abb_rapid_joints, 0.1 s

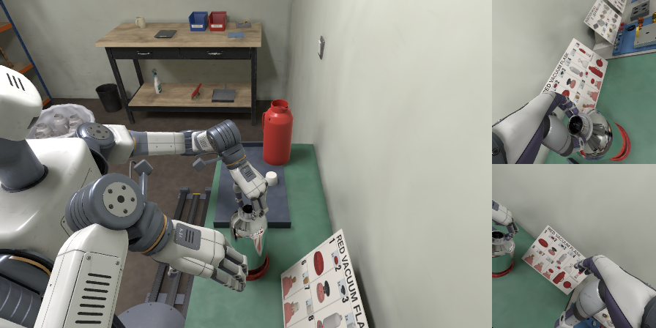R joints 112 53 -69 132 -91 103 -103, 406 -171 1252, 0 0 -100, 100 0 0, 96, tips 15 -12 123, 21 106 124, 4 106 125, -13 107 122, -28 104 102. L joints 55 36 -39 119 65 -90 14, 494 99 1089, 0 -1 -100, -67 74 0, 43, tips 15 -17 125, 24 -76 125, 6 -76 125, -10 -40 66, -21 -39 60. Torso joints 748. Base. Camera 469 -429 1716, 3 76 -65, 100 -5 -2
T_ROB_R: MoveAbsJ [112.0,53.1,-68.9,131.6,-90.8,102.6,-103.3], vmax, fine, tool0;
T_ROB_R: g_MoveTo 96.0;
T_ROB_R: Set_thumb [15.0,-12.0,123.1];
T_ROB_R: Set_index [21.1,105.6,124.2];
T_ROB_R: Set_middle [4.0,106.3,125.3];
T_ROB_R: Set_ring [-12.5,106.7,121.6];
T_ROB_R: Set_little [-28.1,104.4,102.2];
T_ROB_L: MoveAbsJ [54.8,36.4,-39.2,119.1,65.3,-90.3,14.3], vmax, fine, tool0;
T_ROB_L: g_MoveTo 43.3;
T_ROB_L: Set_thumb [14.6,-17.4,124.7];
T_ROB_L: Set_index [23.6,-75.6,125.2];
T_ROB_L: Set_middle [6.2,-75.8,125.1];
T_ROB_L: Set_ring [-9.8,-39.8,66.4];
T_ROB_L: Set_little [-21.3,-39.0,60.0];
Set_torso [748.0];
Set_base [0.0,0.0,0.0];

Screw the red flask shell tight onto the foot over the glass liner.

T_ROB_L: MoveAbsJ [56.5,36.2,-38.6,118.8,66.7,-91.6,14.7], vmax, fine, tool0;
T_ROB_L: g_MoveTo 49.5;
T_ROB_L: Set_thumb [14.6,-13.4,124.7];
T_ROB_L: Set_index [23.6,-80.6,125.2];
T_ROB_L: Set_middle [6.2,-80.8,125.1];
T_ROB_L: Set_ring [-9.9,-40.0,65.8];
T_ROB_L: Set_little [-20.9,-39.7,59.5];
